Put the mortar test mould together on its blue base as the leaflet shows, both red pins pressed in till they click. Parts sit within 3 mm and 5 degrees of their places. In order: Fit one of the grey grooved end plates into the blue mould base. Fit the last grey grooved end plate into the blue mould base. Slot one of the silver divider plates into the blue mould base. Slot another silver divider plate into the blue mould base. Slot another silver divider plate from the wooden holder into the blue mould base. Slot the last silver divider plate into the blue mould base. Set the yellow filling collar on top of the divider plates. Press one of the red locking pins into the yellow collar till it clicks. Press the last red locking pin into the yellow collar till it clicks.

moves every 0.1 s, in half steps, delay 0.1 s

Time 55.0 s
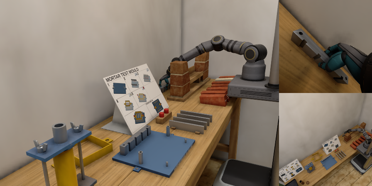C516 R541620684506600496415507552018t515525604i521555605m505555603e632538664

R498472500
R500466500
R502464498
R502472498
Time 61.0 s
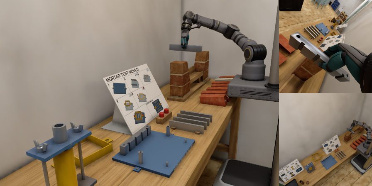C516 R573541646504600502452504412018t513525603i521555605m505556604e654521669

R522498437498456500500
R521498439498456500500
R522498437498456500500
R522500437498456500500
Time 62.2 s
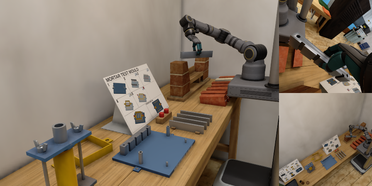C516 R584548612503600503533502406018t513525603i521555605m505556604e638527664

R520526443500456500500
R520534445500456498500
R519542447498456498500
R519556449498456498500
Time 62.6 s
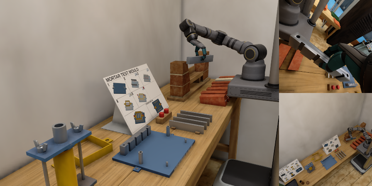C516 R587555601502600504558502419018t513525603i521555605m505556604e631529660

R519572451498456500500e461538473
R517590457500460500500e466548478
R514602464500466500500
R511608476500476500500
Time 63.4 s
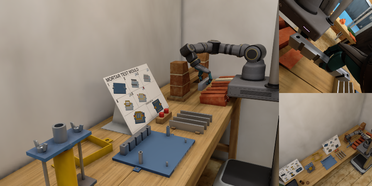C516 R591589588502600505585500447018t512525603i521555605m505556604e621544653

hold
hold
hold
hold
B499503500
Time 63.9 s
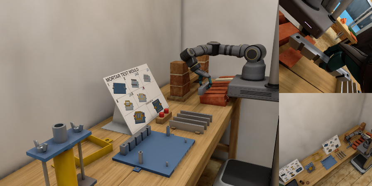C516 R591594588502600505585501447018t512525603i521555605m505556604e621546653

B498510500
B497518500
B496525500
B495532500
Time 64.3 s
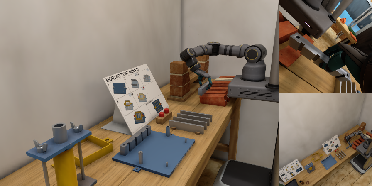C516 R589594585502600504585501447018t512525603i521555605m505556604e619546650

R502488500 B494538499
B493544499
B492550500
B491555500
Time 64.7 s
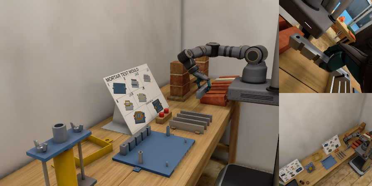C516 R584594570502600504585501447018t512525603i521555605m505556604e614546635

B490560499
B490564499
B489566499
B489568500
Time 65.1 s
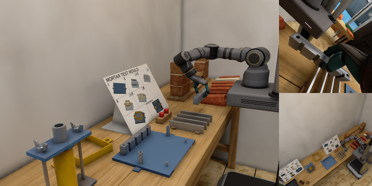C516 R574594546502600505585501447018t512525603i521555605m505556604e604546611

B489571500
B489572499
B488572499
B488571499
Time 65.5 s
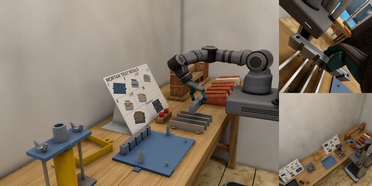C516 R563594517502600505585501447018t512525603i521555605m505556604e593546582

B489569499
B489567500
B489565500
B490561499
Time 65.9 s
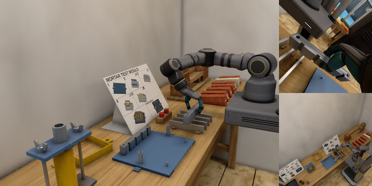C516 R552594489502600505585501447018t512525603i521555605m505556604e583546554

B491557499
B492552500
B492546500
B493540499
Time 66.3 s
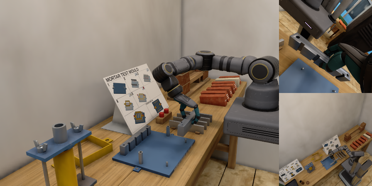C516 R543594466502600505585501447018t512525603i521555605m505556604e574546531

B495534499
B496527500
B497520500
B498513500
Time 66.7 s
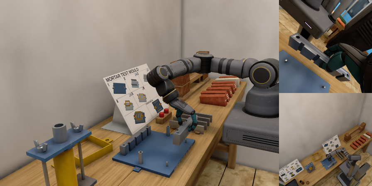C516 R537594451502600505584501446018t512525603i521555605m505556604e568546516

hold
hold
hold
hold
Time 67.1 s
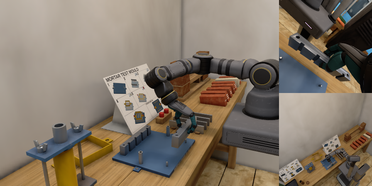C516 R536594449502600505584501446018t512525603i521555605m505556604e567546513

hold
R484492517503502497500
R469498532505504495500
R464530535506506493500
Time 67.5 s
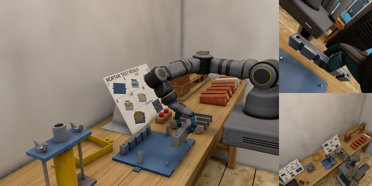C516 R536594449503600505584500446018t512525603i521555605m505556604e567546513

R471562529
R484572517503504497500
R494554509e493528494
R500528502e497518495
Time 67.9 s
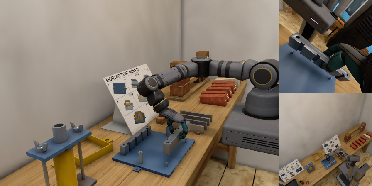C516 R530604454507600507583499444018t512525603i521555605m505556604e565549511

Re500512500
hold
hold
hold
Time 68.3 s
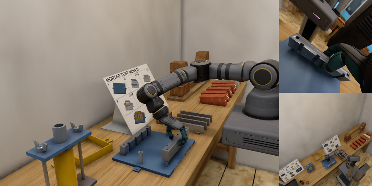C516 R530609455507599508582499443018t512525603i521555605m505556604e565553511

hold
R502494502
R502498502
R502502502500500498500
R502502502502500498500
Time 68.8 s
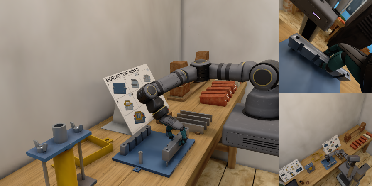C516 R530610455507599508582499443018t512525603i521555605m505556604e565553511

R502504502
R502502500
R502502500
R502502500
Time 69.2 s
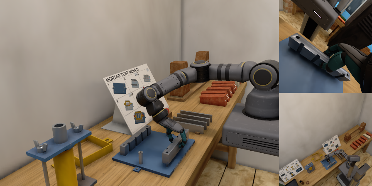C516 R530612455508599509582499443018t512525603i521555605m505556604e564554510

R502504502
R502504502
R502504500
R502502500
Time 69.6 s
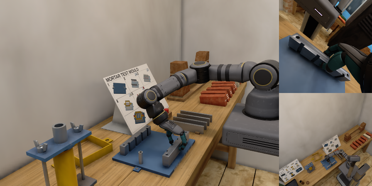C516 R530615455508599509582499443018t512525603i521555605m505556604e564555510

R502500500
hold
hold
R502500502t505526488i497487496m499487494
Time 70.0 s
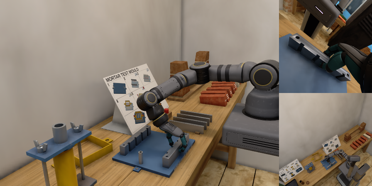C516 R530616455507599509582499443018t512525603i521555605m505556604e564555510

Rt502511497i499495499m500495498
Rt500499500i500501500m500501500
Rt500499500
Rt500499500i501502500m500502500
Rt500499500i501502500m500502500
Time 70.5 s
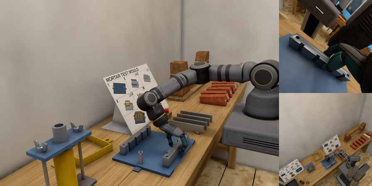C516 R530616455507599509582499443022t512522604i521557605m505558604e564555510

Rt500495500i500505500m500505500
Rt501488500i498509500m499509501
Rt501491500i497507500m499507501
Rm499503501
Ri498501500m499500500
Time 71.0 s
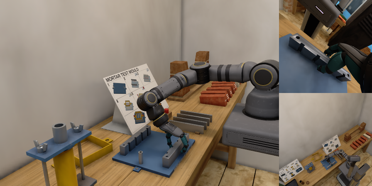C516 R530617455507599509582499443038t513514604i520565605m505566605e564555510

hold
Rm499500500
Ri499500500
R500496500
R500478500
R502458500
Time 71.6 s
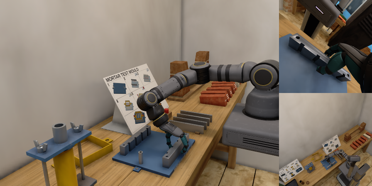C516 R530616455507599509582499443041t513512604i518566605m503566605e564555510

R503442505500502502500
R504436509499506506500
R508442520497516514500e534474544
R512456529493524521500
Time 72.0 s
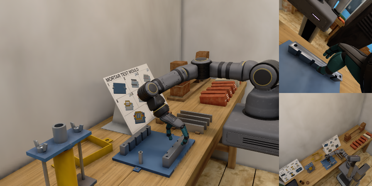C516 R530606456505600509581501441041t513512604i518566605m503566605e565551512

R516470538493532525500
R519480543492534527500
R521486547491536525500
R520490549489536524500
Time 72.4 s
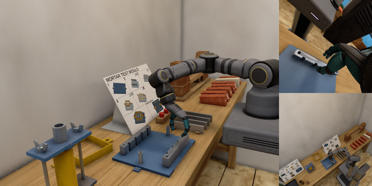C516 R533601462490599505567510427041t513512604i518566605m503566605e577547524

R520492551489536522500
R521494554490538520500e601506546
R520494558490540516500e602510538
R522496560491542512500e602514530
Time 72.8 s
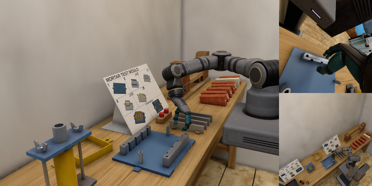C516 R536600471477597502546513412041t513512604i518566605m503566605e594547534

R522498560491542512500
R524500560491542512500
R524500560489540512500
R522500562489542512500
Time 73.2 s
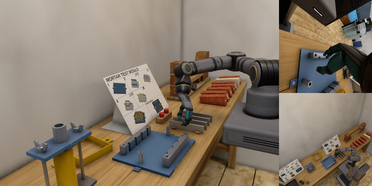C516 R540599482470595504521511403041t513512604i518566605m503566605e614549538

R522502562487542512500
R522504560487542512500
R522504560490540510500e589520478
R520506559493542505500e581516476
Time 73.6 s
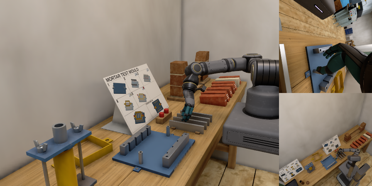C516 R544600493464593505494503400041t513512604i518566605m503566605e633552537

R518508559494544501500
R519512557494544499500
R517520553497542497500
R517526546499540496500
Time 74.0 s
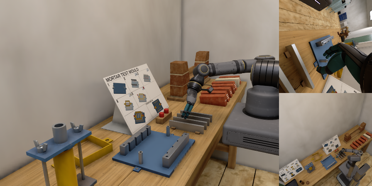C516 R547602504465593511467499405041t513512604i518566605m503566605e646554533

R511532535501532496500
R506536522501522496500
R501528513500512498500
R501514506
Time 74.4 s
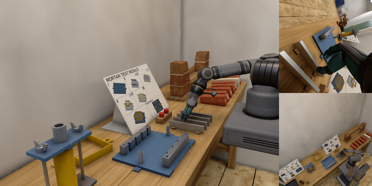C516 R550607510470594517450500413041t513512604i518566605m503566605e651552530

hold
hold
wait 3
R496500499
hold
